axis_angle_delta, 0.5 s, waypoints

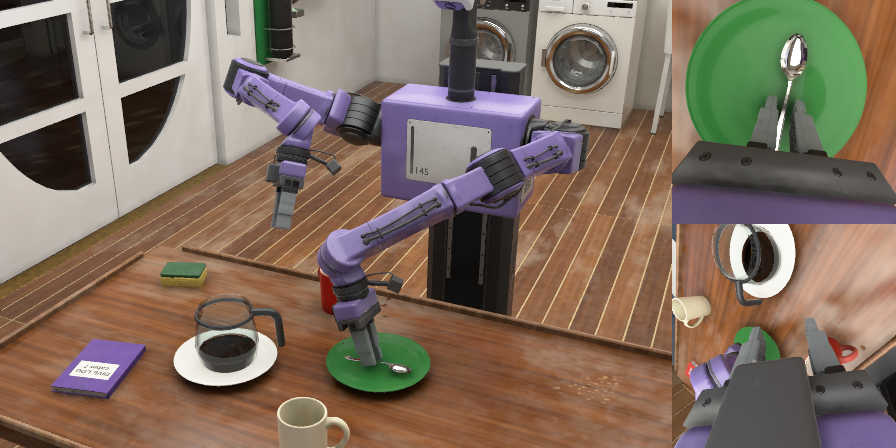R 507 -221 222, 47 2 -88, -70 -60 -38, 50. L 598 19 23, 11 34 -93, 99 0 12, 19. Camera 1798 553 897, -81 -41 -41, -44 90 -2

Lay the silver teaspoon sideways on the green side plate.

right position: 0.0 0.0 0.0
left position: -0.6 0.7 3.9; rotation: -0.80 -0.61 -0.01 0.7
